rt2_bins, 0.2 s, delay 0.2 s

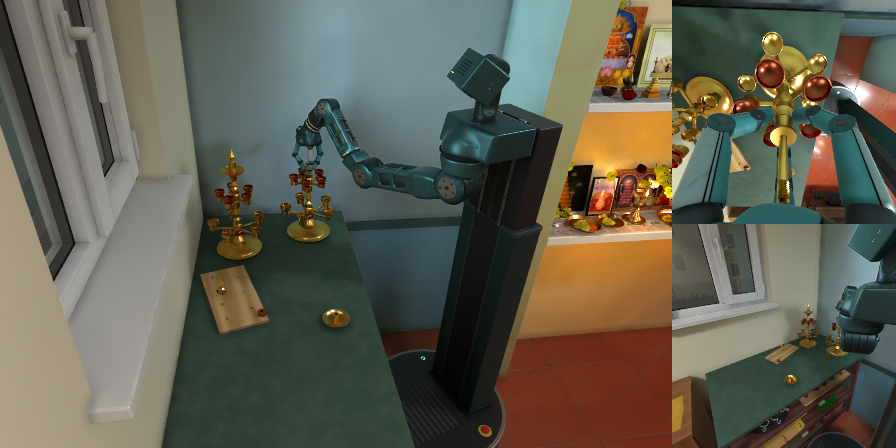R 287 -563 282, 0 0 -100, -68 73 0, 25, tips 0 -22 152, 18 10 152, -18 10 153. Base. Camera 947 925 1019, -40 -76 -51, -89 45 3

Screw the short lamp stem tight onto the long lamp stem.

0 128 128 128 129 128 194 219 128 131 129 125 127 129 132 125 128 128 128 128
